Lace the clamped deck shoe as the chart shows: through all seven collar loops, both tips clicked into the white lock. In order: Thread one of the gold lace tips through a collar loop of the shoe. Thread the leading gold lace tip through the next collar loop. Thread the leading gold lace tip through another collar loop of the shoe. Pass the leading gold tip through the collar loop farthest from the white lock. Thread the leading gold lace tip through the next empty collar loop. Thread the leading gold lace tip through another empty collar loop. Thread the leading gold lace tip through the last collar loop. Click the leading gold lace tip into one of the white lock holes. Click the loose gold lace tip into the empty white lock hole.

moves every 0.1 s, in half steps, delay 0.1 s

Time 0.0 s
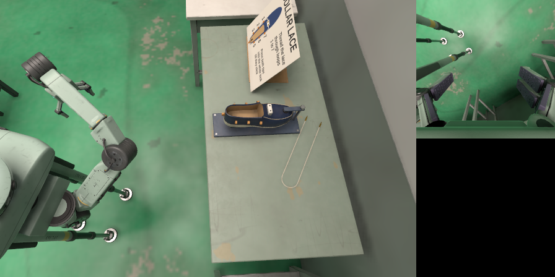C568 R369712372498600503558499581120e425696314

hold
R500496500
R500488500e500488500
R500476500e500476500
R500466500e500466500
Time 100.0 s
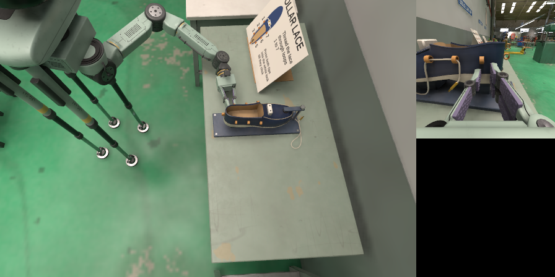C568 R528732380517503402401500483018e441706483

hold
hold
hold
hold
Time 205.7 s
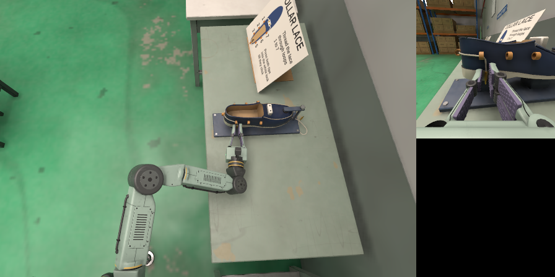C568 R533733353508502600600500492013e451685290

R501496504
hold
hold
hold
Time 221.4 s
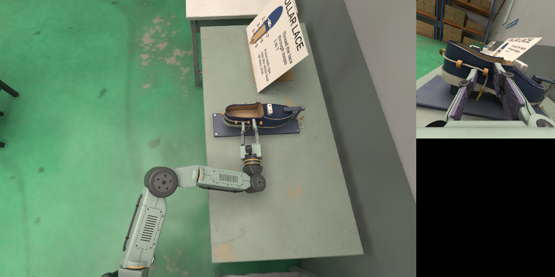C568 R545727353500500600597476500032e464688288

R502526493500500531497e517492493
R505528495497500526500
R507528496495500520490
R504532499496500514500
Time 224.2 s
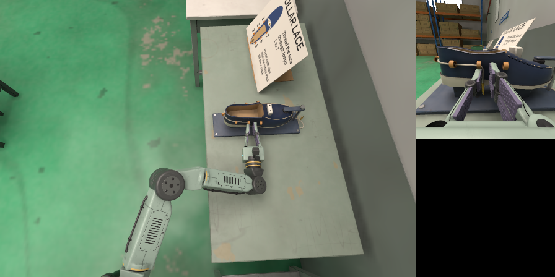C568 R548729352502497600600498498015e468687286

hold
hold
hold
hold
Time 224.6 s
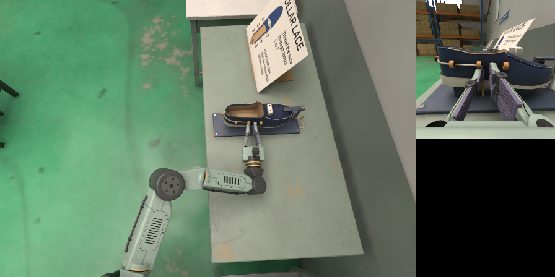C568 R548729352502497600600498498015e468687286

hold
hold
hold
hold
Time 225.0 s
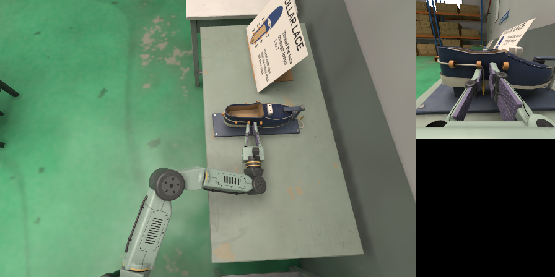C568 R548729352502497600600498498015e468687286

hold
hold
hold
hold
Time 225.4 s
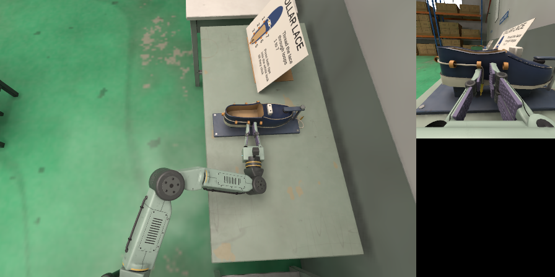C568 R548729352502497600600498498015e468687286

hold
hold
hold
hold
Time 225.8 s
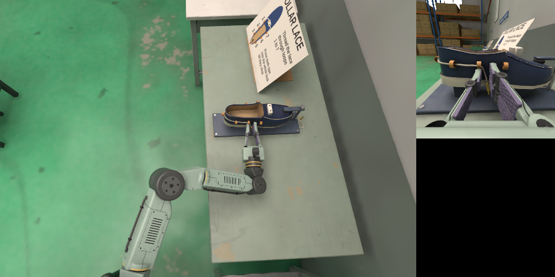C568 R548729352502497600600498498015e468687286

R490532503491496505500
hold
hold
hold
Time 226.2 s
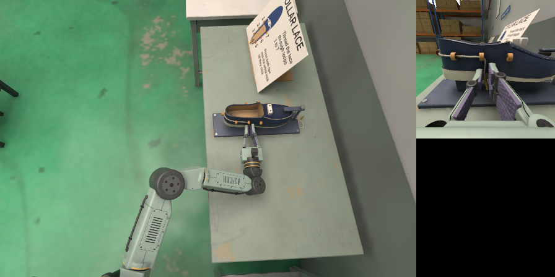C568 R546734352500501600600500500012e468688287

hold
hold
hold
hold
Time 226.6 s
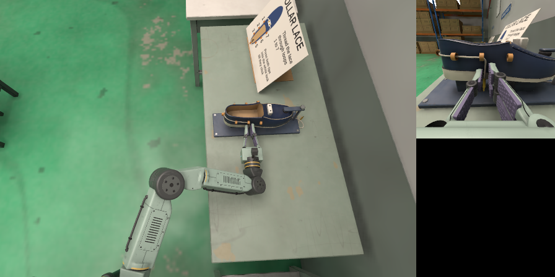C568 R546733352500501600600500500011e468688287

hold
hold
hold
hold
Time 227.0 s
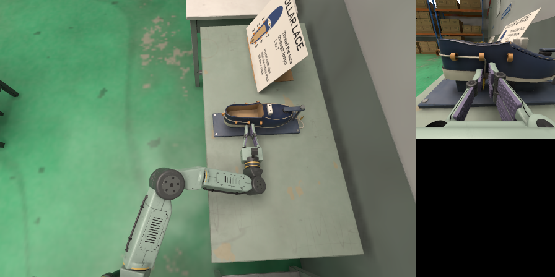C568 R546733352500501600600500500011e468688287

hold
hold
hold
R501504502500500500503
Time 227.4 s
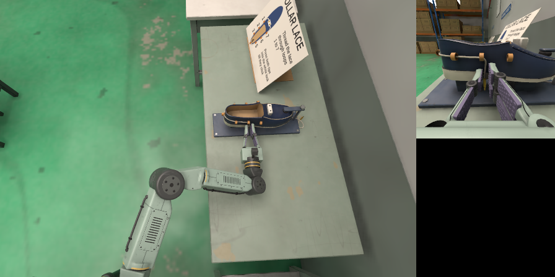C568 R546733352500501600600500500011e468688287

R501506502500500500503
R501506502500500500503
R501504502500500500495
hold
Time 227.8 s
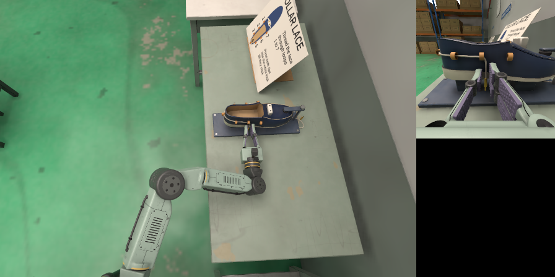C568 R546734352500501600600500500013e468689287

hold
hold
hold
hold
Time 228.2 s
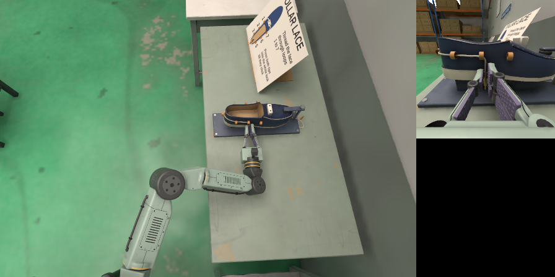C568 R546734352500501600600500500008e468689287

hold
hold
hold
hold
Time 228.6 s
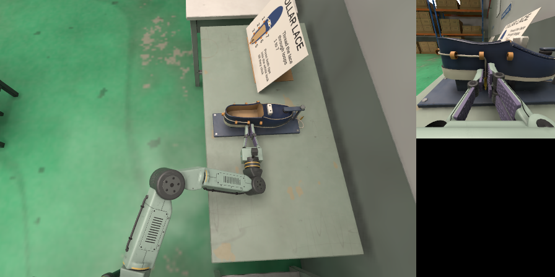C568 R546734352500501600600500500008e468689287

hold
hold
hold
hold
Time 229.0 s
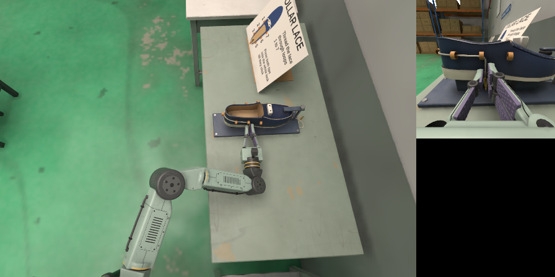C568 R546734352500501600600500500008e468689287

hold
hold
hold
hold
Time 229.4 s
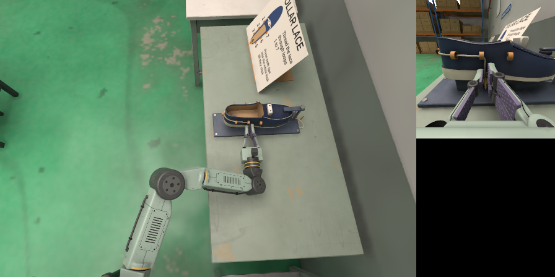C568 R546734352500501600600500500008e468689287

hold
hold
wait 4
R500504500
R499508502
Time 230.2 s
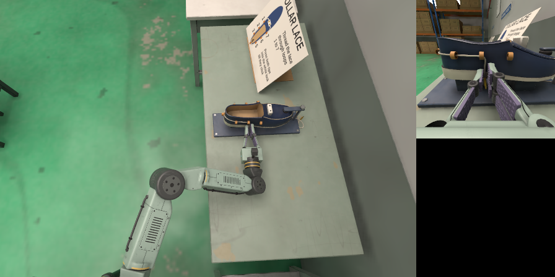C568 R546734352500501600600500500008e468689287

hold
R499504504
hold
hold
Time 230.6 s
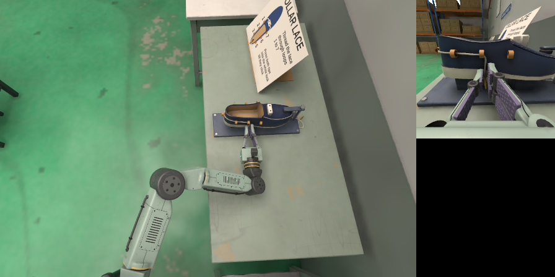C568 R546735352500501600600500500008e468689287

hold
R498502501500500500505
R496500499
R498504499
